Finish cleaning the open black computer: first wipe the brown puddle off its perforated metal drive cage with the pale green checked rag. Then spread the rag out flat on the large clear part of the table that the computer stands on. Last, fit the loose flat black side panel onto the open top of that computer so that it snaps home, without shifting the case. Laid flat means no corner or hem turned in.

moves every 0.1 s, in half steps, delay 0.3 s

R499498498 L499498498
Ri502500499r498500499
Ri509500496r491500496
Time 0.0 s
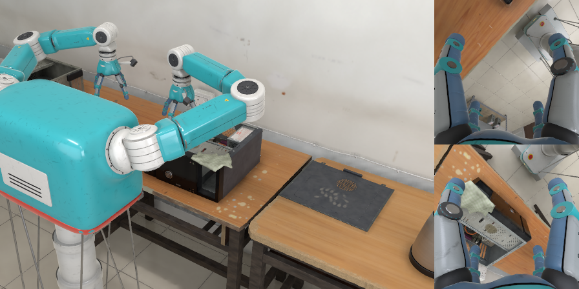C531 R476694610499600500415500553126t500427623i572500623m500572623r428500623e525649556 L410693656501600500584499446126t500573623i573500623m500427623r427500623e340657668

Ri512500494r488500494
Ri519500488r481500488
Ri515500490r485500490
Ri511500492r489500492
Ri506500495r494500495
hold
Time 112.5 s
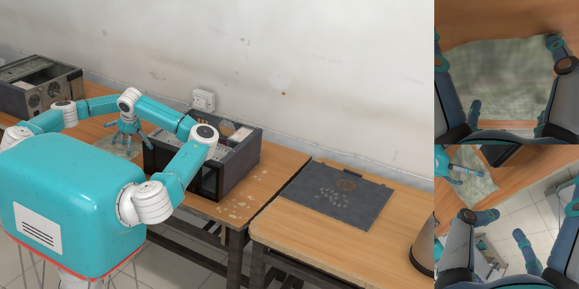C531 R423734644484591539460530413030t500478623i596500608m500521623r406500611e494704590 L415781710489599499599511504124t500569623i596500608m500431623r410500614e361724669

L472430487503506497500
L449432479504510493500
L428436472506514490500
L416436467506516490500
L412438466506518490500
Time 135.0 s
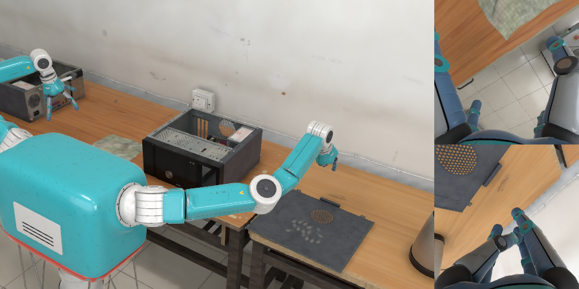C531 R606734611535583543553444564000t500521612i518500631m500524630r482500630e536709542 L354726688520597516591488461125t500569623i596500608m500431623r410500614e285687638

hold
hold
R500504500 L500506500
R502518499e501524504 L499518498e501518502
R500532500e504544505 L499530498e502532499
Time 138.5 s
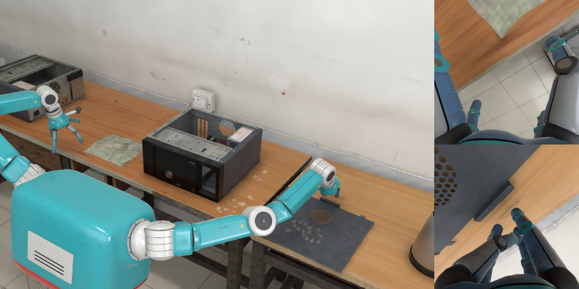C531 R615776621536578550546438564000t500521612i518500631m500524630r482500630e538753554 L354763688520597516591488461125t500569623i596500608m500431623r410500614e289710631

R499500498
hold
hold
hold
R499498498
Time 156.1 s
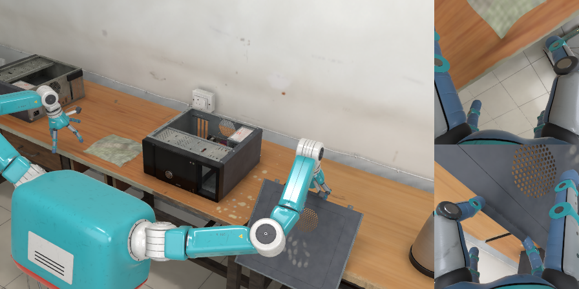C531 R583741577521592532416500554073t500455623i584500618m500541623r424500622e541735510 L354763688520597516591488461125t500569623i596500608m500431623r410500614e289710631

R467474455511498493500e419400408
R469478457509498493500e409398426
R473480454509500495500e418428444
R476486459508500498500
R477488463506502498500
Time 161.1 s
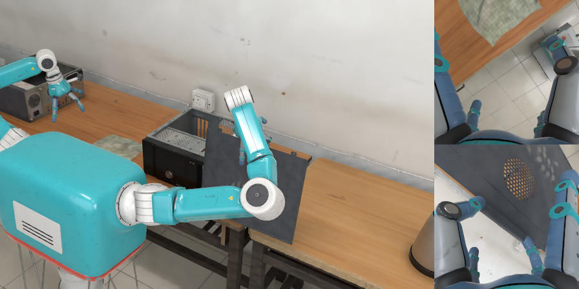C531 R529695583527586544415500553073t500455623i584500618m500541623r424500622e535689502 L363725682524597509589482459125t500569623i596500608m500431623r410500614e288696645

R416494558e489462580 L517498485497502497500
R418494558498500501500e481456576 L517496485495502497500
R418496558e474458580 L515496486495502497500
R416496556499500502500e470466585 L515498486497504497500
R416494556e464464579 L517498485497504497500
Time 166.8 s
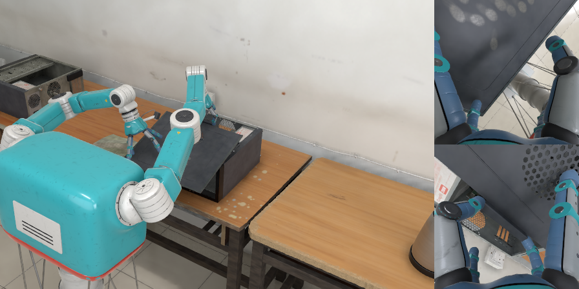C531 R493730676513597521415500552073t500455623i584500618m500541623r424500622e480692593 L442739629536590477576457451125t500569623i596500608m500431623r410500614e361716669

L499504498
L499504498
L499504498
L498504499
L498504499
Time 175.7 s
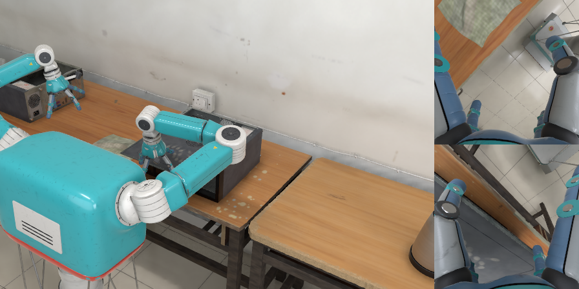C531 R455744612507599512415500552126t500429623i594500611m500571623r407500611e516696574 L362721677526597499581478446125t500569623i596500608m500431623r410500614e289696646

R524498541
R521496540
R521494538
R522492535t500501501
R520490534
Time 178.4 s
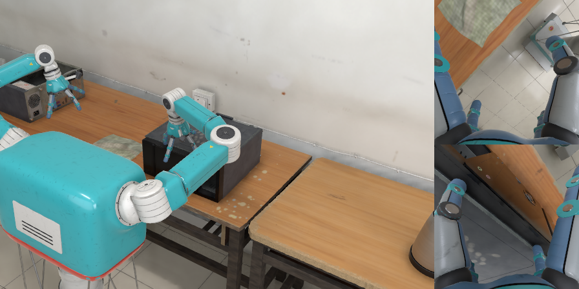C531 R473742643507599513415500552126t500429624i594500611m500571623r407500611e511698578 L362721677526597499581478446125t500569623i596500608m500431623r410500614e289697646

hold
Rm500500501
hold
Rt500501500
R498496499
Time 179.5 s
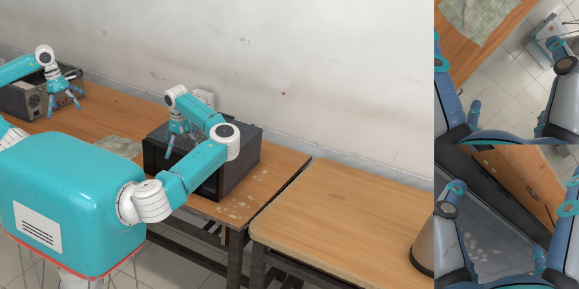C531 R474738644507599513418499558126t500430623i594500611m500571624r406500611e511695578 L362721677526597499581478447125t500569623i596500608m500431623r410500614e289696646

R514482519507578509500
R512480520505580511500
R512480520505580511500e484484509
R514480519507580509500r497500497e485484506
R513480517507580509500
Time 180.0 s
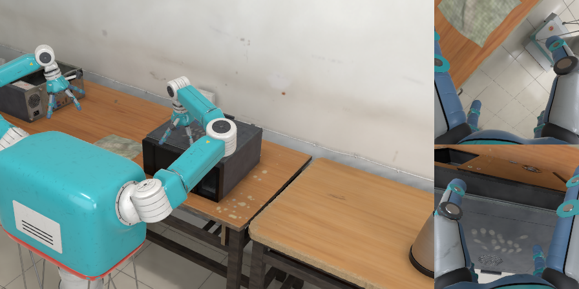C531 R477733649507599512472491595126t500429624i594500610m500571624r406500611e508693580 L362721677526597499581478446125t500569623i596500608m500431623r410500614e289696646

R511482518507578511500i503500497
R510484514504562507500
R507488509504544505500
R501492504503524503500
R500496500
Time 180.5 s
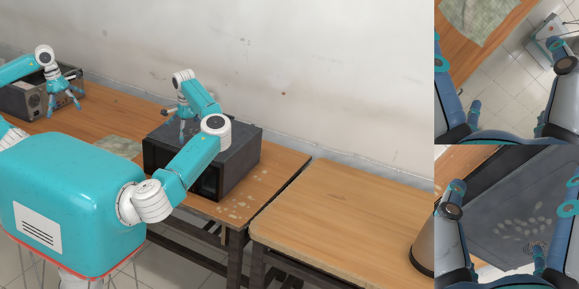C531 R480728654507599511542487590126t500429624i594500610m500571624r406500611e503690582 L362721677526597499581478446125t500569623i596500608m500431623r410500614e289697646

hold
hold
Rt500505502i501500500m500497501r499500500
Rt500528508i482500512m500490504r512500509
Rt500554506i453500521m500466508r544500521
Rt500573493i434500519m500455507r565500520
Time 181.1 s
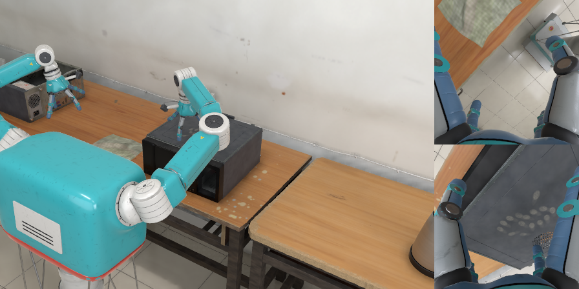C531 R481728655506599511552487585126t500430624i594500610m500571624r406500611e503690582 L362721677526597499581478446125t500569623i596500608m500431623r410500614e289697646

Rt500567480i440500509m500457503r563500511
Ri461500501m500474500r538500502
Rr520500498
Rr509500499
Ri496500500m500493499r505500499
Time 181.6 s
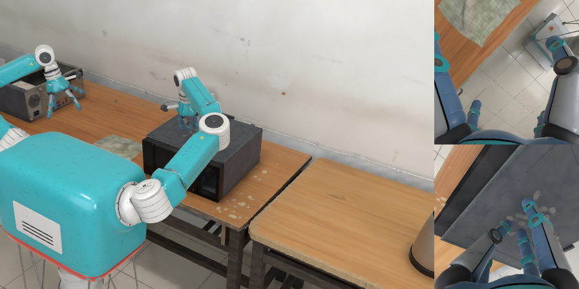C531 R481728654506599511552487585000t500516616i526500632m500524632r473500632e503690582 L362721677526597499581478446125t500569623i596500608m500431623r410500614e289697646

R504500505t500504497i498500500
R508508514496500501500r499500500
R516516529495500504500t500506495r498500500
R526524541493500504500t500504497i499500499m500494498
R525528537493500504500t500505496i499500499
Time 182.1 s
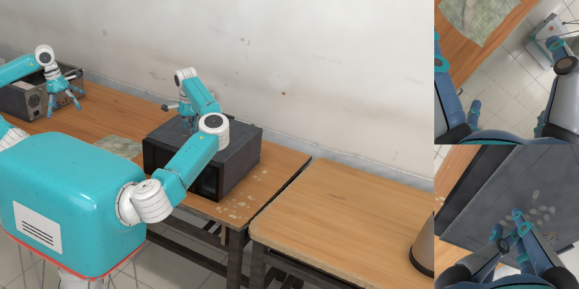C531 R482729656506599510552488585000t500517616i517500631m500525632r485500630e501690583 L362721677526597499581478446125t500569623i596500608m500431623r410500614e289697646

R515528525i499500499
R510524512500500500500t500503497i506500501m500498499r496500501
R503520503r496500501
R500512500m500498499
Rt500503497r497500500
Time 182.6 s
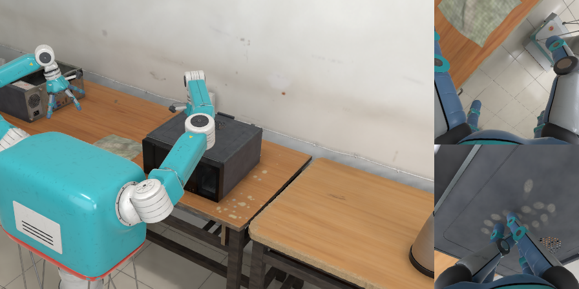C531 R487737664503600505552494585000t500519614i510500629m500524631r486500630e491695590 L362721677526597499581478446125t500569623i596500608m500431623r410500614e289697646

Rm500497499r497500500
hold
Rt500504497r497500501
R498500499
R499506498
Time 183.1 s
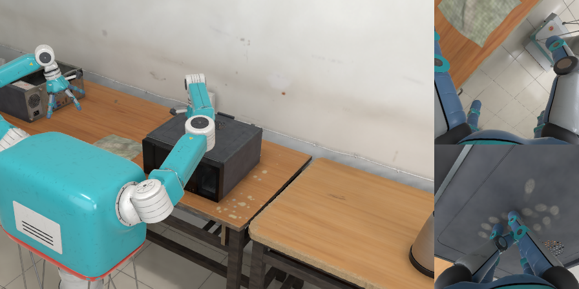C531 R487739664503600506552494585000t500519613i513500630m500523630r485500630e492696590 L362721677526597499581478446125t500569623i596500608m500431623r410500614e289697646

R500510500t500502498r497500500
R500510500t500502499r499500500
R498510501r498500500
R498518501r501500500
R498522501
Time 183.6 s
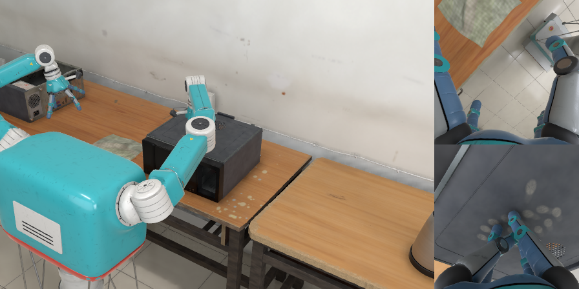C531 R487740664503600506552493585000t500520614i513500630m500524630r481500631e492697590 L362721677526597499581478446125t500569623i596500608m500431623r410500614e289697646

R500528500
R499532502t500503498r499500500
R499534502r499500500
R497534503
R497536503r499500500
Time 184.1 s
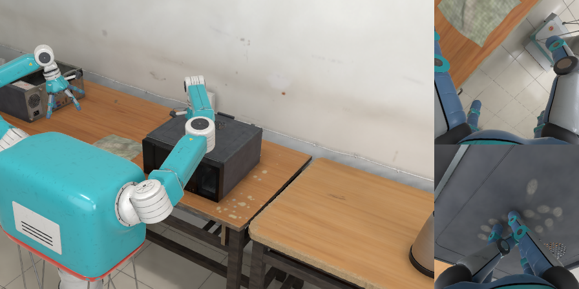C531 R487740664505600506552492585000t500520614i513500630m500524630r483500631e492697590 L361720677526597499581478446125t500569623i596500608m500431623r410500614e289697646

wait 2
Rr498500500
hold
Ri506500501
R497536503i507500501r501500500
Ri508500501r501500500
Ri508500501
Ri509500501
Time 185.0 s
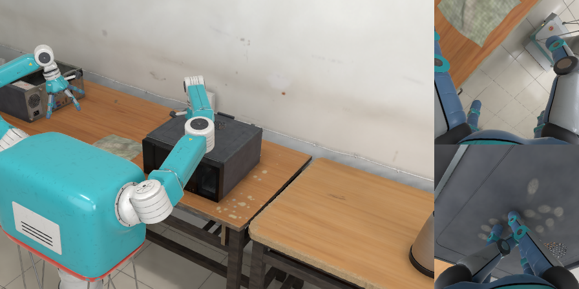C531 R487741664505600506552492585000t500520613i512500630m500524630r483500630e492698590 L361720677526597499581478446125t500569623i596500608m500431623r410500614e289697646

R495528504i509500500
R495512504501500504500i510500500
R497488497505500503500i511500500r501500500
R497458490509500502500i507500500r501500500
R503436472508500500500i499500500r500500501
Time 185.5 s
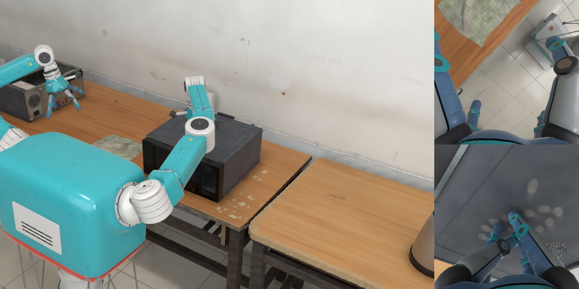C531 R487740664505600506552493585000t500520613i515500629m500524630r482500630e492697590 L361721677526597499581478446125t500569623i596500608m500431623r410500614e289697646

R506438446508500498500i497500501
R514448423506500498500i497500501
R519458403506500498500i496500500e589478424
R518462391i498500500r499500500e582476415
R519464387501500498500e572484414
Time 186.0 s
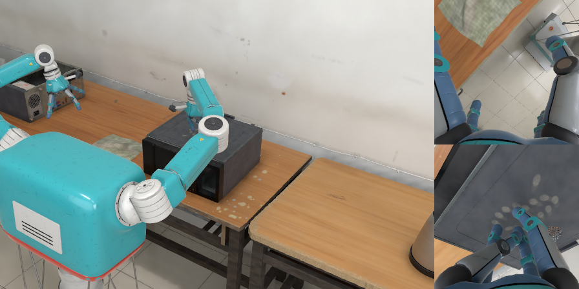C531 R489727654506599513552486584000t500520613i520500631m500524630r482500631e507692580 L362721677526597499581478446125t500569623i596500608m500431623r410500614e289697646

R521466388503500497500r499500500e562488415
R521464388504500499500r501500500
R521464386502500499500
R519464387501500498500
R516466400501500498500
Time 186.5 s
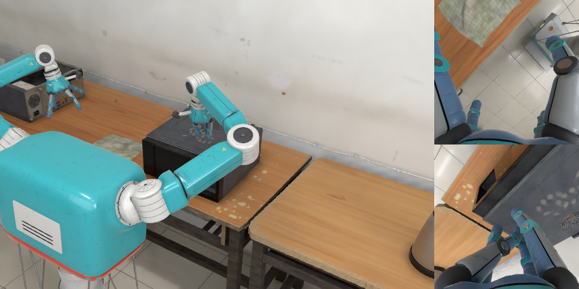C531 R495718624508598518551480584000t500520613i518500631m500524630r481500631e527687555 L362721677526597499581478446125t500569623i596500608m500431623r410500614e289697646

R514474423502500499500
R508484452
R503492481
hold
hold
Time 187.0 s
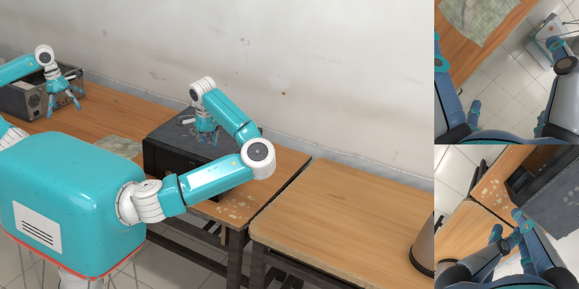C531 R499711601510597521551477583000t500520613i518500631m500524630r483500631e534684535 L362720677526597499581478446125t500569623i596500608m500431623r410500614e289696646

hold
hold
hold
hold
hold
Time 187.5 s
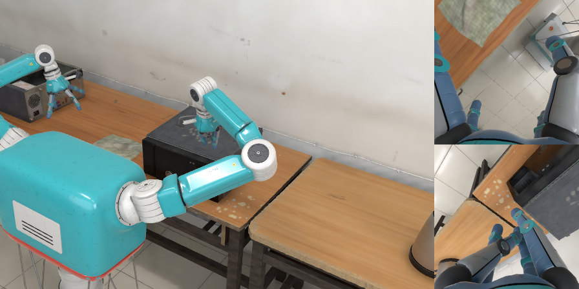C531 R499710600510597520551478583000t500520613i518500631m500524630r483500631e534684534 L362721677526597499581478446125t500569623i596500608m500431623r410500614e289696646

hold
hold
hold
hold
hold
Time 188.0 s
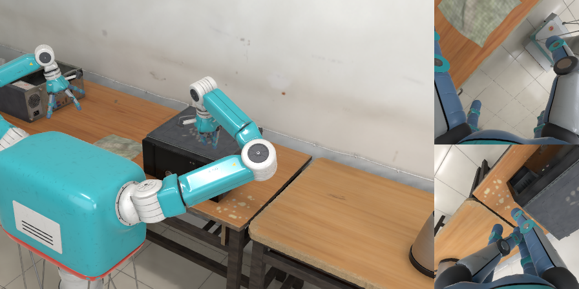C531 R499710600510597520551478583000t500520613i518500631m500524630r483500631e534684534 L362721677526597499581478446125t500569623i596500608m500431623r410500614e289696646

done
